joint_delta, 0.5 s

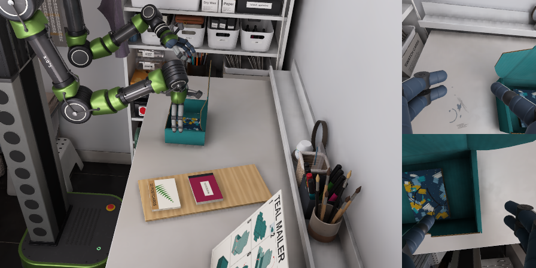R joints -5 12 105 41 -104 111, 531 -114 101, 4 0 -100, -5 -100 0, 103, tips 0 -61 145, 12 59 147, -12 59 146. L joints 13 -6 129 52 -85 69, 554 208 204, 78 -4 -62, -5 -100 0, 60, tips 0 39 138, 12 -38 139, -12 -38 138. Torso joints 747. Base. Camera 608 -1318 923, 0 81 -59, 100 3 5

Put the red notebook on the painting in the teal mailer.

R661477515492529432499t500499500i500499500m500500501 L499501499499500500499t500500500i500500500m500500500 B500500500
